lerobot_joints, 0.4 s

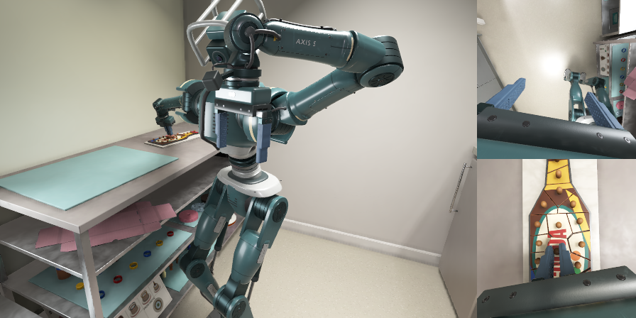R joints 96 127 -106 55 -111 76 87, -127 -811 916, -37 -18 -91, -45 89 0, 11. L joints 9 120 11 114 126 -95 27, 318 375 1180, 0 0 -100, 0 -100 0, 110. Torso joints 413. Base. Camera 664 765 1335, -62 -71 -32, -76 65 3
{"right_j1.pos": 95.7, "right_j2.pos": 127.5, "right_j3.pos": -106.4, "right_j4.pos": 55.3, "right_j5.pos": -110.7, "right_j6.pos": 75.9, "right_j7.pos": 86.7, "right_grip.pos": 10, "left_j1.pos": 8.9, "left_j2.pos": 120.4, "left_j3.pos": 11.5, "left_j4.pos": 114.4, "left_j5.pos": 126.1, "left_j6.pos": -94.9, "left_j7.pos": 26.8, "left_grip.pos": 100, "t1.pos": 413.5, "forward.pos": 0.0, "left.pos": 0.0, "turn_left.pos": 0.0}

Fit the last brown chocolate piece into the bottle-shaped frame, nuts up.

{"right_j1.pos": 96.2, "right_j2.pos": 127.6, "right_j3.pos": -106.6, "right_j4.pos": 55.2, "right_j5.pos": -110.3, "right_j6.pos": 75.6, "right_j7.pos": 86.4, "right_grip.pos": 9, "left_j1.pos": 8.9, "left_j2.pos": 120.4, "left_j3.pos": 11.5, "left_j4.pos": 114.4, "left_j5.pos": 126.1, "left_j6.pos": -94.9, "left_j7.pos": 26.8, "left_grip.pos": 100, "t1.pos": 413.5, "forward.pos": -0.2, "left.pos": -0.1, "turn_left.pos": 0.0}
